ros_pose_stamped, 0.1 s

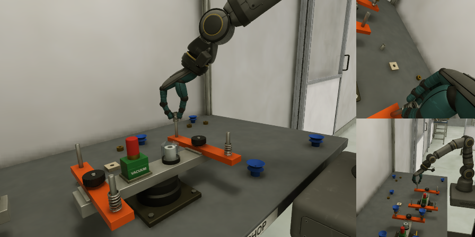R 450 203 139, 0 0 -100, 89 46 0, 10, tips 13 27 104, 17 49 106, 4 51 105. Base. Camera 58 506 247, 76 -61 -23, -63 -77 -6
pose: {position: {x: 0.4499, y: 0.2026, z: 0.1385}, orientation: {x: 0.521, y: 0.854, z: -0.002, w: 0.001}}
gripper: {position: 0.0102}
thumb: {thumb_x: 0.0129, thumb_y: 0.0271, thumb_z: 0.1043}
index: {index_x: 0.0174, index_y: 0.0492, index_z: 0.1057}
middle: {middle_x: 0.0037, middle_y: 0.0505, middle_z: 0.1053}
base: {forward: 0.0000, left: 0.0000, turn_left: 0.000}

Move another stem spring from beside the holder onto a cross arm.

pose: {position: {x: 0.4490, y: 0.2030, z: 0.1376}, orientation: {x: 0.521, y: 0.854, z: -0.002, w: 0.001}}
gripper: {position: 0.0068}
thumb: {thumb_x: 0.0129, thumb_y: 0.0291, thumb_z: 0.1038}
index: {index_x: 0.0173, index_y: 0.0481, index_z: 0.1054}
middle: {middle_x: 0.0038, middle_y: 0.0491, middle_z: 0.1042}
